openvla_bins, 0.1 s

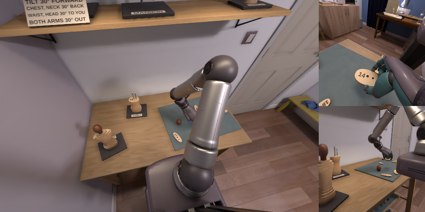R 249 76 823, 41 39 83, 46 70 -55, 27, tips 15 18 124, 14 75 125, 6 45 63, -10 43 56, -22 41 51. Base. Camera 806, 0 -62 -79

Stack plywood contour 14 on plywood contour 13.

120 122 126 128 120 118 30 128 128 128 128 128 128 128 128 128 128 128 128 128 128 128 128 128 128
